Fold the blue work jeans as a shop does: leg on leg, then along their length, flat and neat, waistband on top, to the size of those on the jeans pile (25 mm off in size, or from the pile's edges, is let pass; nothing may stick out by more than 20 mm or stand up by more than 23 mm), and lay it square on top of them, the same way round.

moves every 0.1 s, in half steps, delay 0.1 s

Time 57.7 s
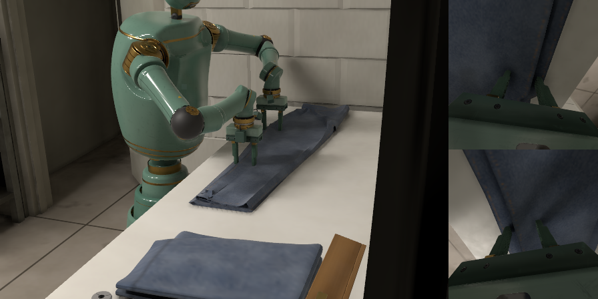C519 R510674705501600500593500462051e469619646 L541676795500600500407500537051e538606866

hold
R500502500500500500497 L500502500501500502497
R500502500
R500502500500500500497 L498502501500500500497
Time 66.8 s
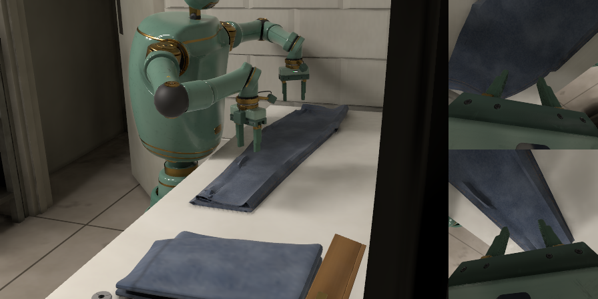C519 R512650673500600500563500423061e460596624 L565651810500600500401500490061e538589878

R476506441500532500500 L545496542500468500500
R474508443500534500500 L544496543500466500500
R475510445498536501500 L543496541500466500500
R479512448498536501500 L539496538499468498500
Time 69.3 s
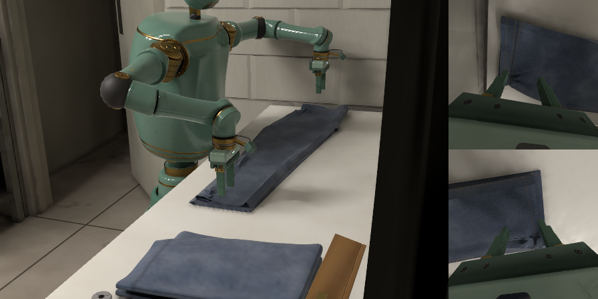C519 R494668637500600500463500407061e427590625 L595651840500600500462500407061e535588880

R495522504
R497516503
R497508503
hold
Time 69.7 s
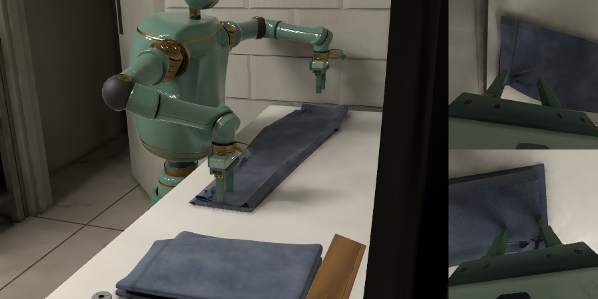C519 R493672638499600500462500407061e428591625 L595651840500600500462500408061e535588880

R500500500500502500497
R500500500500502500496
hold
R500498500500500500503
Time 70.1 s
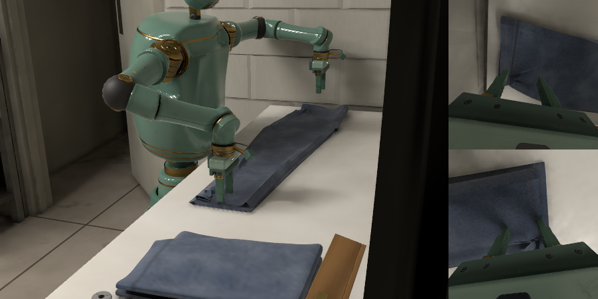C519 R493672638499600500462500408057e428591625 L595651840500600500462500408061e535588880

hold
hold
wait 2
R498502501
R498506501
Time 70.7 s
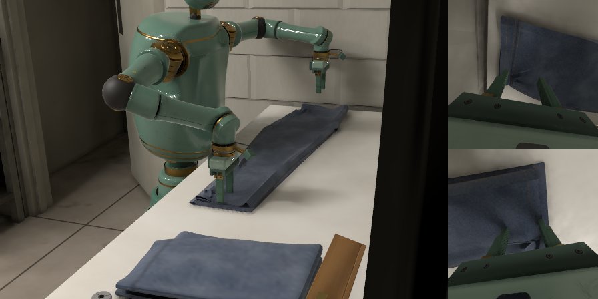C519 R493672638499600500462500408060e428591625 L595651840500600500462500408061e535588880

R500506500
R500506500
R500506500
R498506501
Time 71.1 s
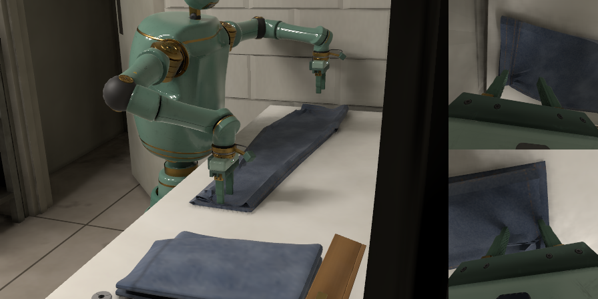C519 R493674638499600500462500408060e428591625 L595651840500600500462500408061e535588880

hold
hold
R500504500
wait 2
R498504501500500500495
hold
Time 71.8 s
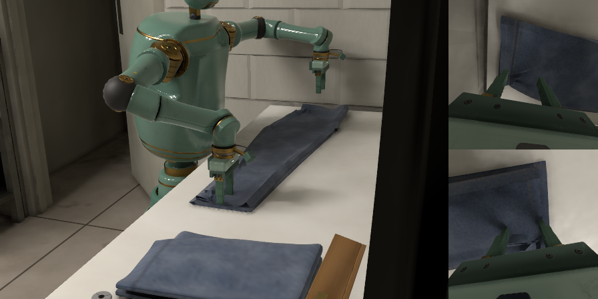C519 R493674638499600500462500408060e428591625 L595651840500600500462500408061e535588880

R501504502500500500497
hold
R498506501498500501495
hold
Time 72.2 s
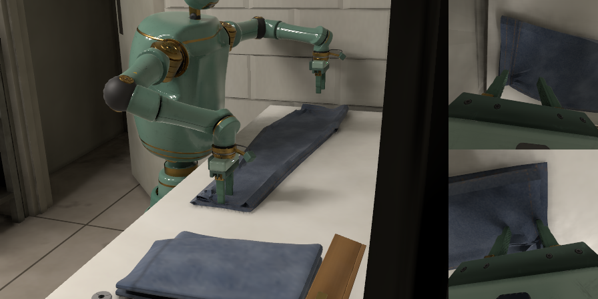C519 R494674638500600500462500408049e429591625 L595651840500600500462500408061e535588880

R499504503500500500495
R500504504
R500506504500500500495
R502506506
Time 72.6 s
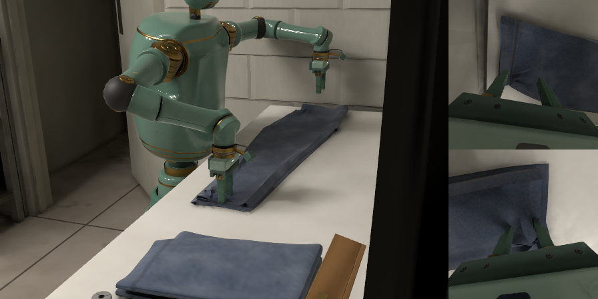C519 R494674639500600500462500408039e429592625 L595651840500600500462500408061e535588880

R500504506500498500495
R500504506
R500506504500500500495
R500506506
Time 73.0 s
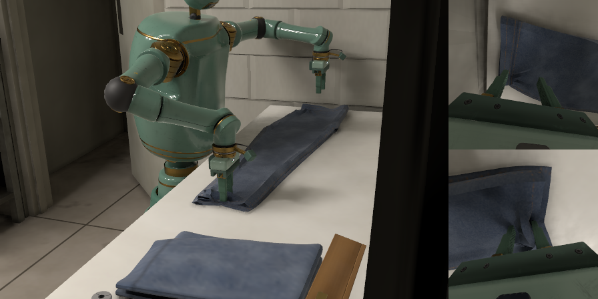C519 R494674640500600500462500407030e429592625 L595651840500600500462500408061e535588880

R500506506501500502495
R500504506
R502506506500500500495
R503506507
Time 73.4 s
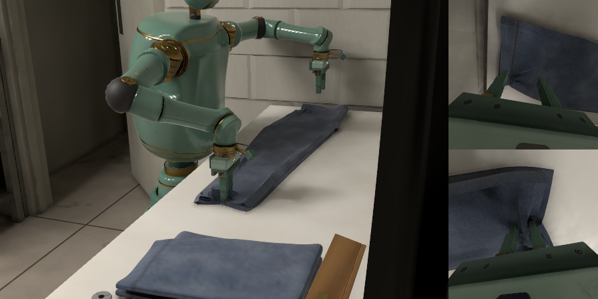C519 R495674641500600499462499407022e430592625 L595651840500600500462500408061e535588880

R501504508500500500495
R500506506
R500506506503500501495
R500506506
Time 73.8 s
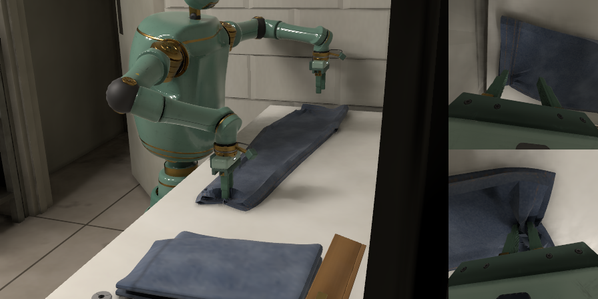C519 R495674642500600499462499408016e431593625 L595651840500600500462500408061e535588880

R500506506500500500495
R500504506500500500500
R500506506503500501496
hold
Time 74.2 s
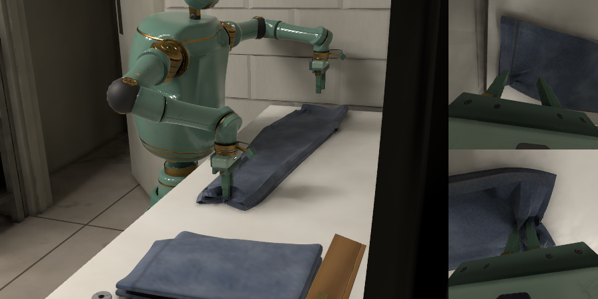C519 R495673643500600499462499408012e431593625 L595651840500600500462500408061e535588880

hold
hold
R499504503500500500497
R499504503500500500497
R499504503502500499497
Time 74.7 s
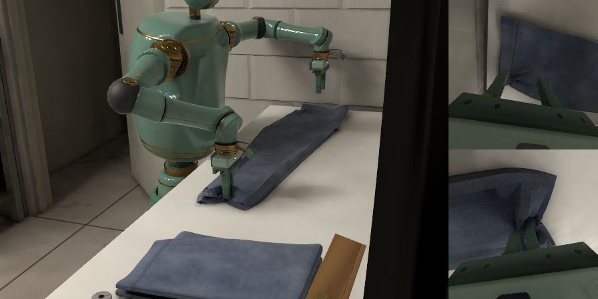C519 R495673643500600499462499408011e431593625 L595651840500600500462500408061e535588880

hold
R498504501501500502497
hold
hold
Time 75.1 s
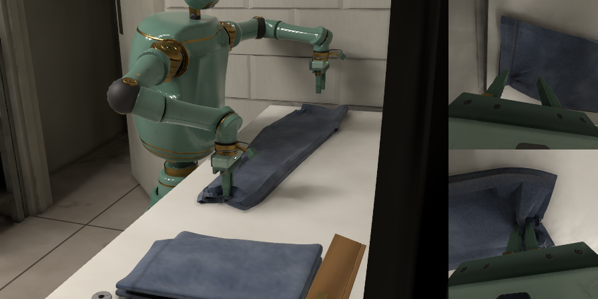C519 R496673643500600499462499408009e431593625 L595651840500600500462500407061e535588880

R500498500
R500494500502500499500
R500488504504498498500
R502472510506498498500
